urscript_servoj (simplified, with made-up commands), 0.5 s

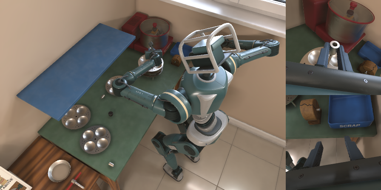R joints 71 123 -97 125 -56 28 -53, 311 -441 98, 64 32 -70, 45 -89 0, 51. L joints 87 20 -91 112 25 -58 -105, 511 -97 221, 73 -55 -40, -60 -80 1, 19. Torso joints 328. Base. Camera -276 743 1242, 43 -41 -80, -70 -72 0
right: servoj([1.2435, 2.1490, -1.6981, 2.1851, -0.9731, 0.4807, -0.9326])
right: rq_move(137)
left: servoj([1.5226, 0.3526, -1.5830, 1.9538, 0.4340, -1.0128, -1.8277])
left: rq_move(211)
set_torso([0.328])
set_base([0.000, 0.000, 0.0000])

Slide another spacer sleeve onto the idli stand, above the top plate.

left: servoj([1.4972, 0.3522, -1.5954, 1.9504, 0.3983, -1.0059, -1.8165])
left: rq_move(225)
set_base([0.000, 0.000, 0.0001])
